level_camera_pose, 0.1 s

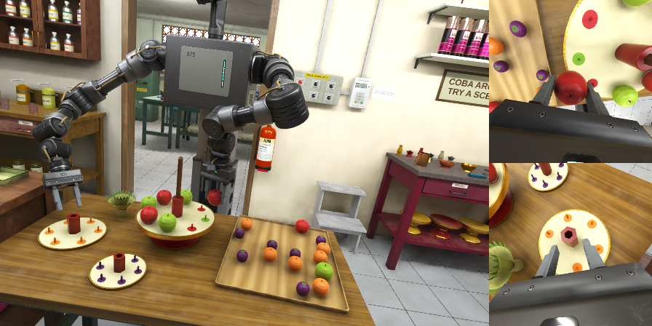R -537 488 869, 46 77 -45, -70 0 -71, 46. L -50 417 916, 0 100 0, -90 0 44, 54. Base. Camera 578, 4 29 96, 99 -13 0
R366622467546577455430500429046 L488604479500600500410500544054 B500500500

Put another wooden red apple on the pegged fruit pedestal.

L478606489500600500410500544044
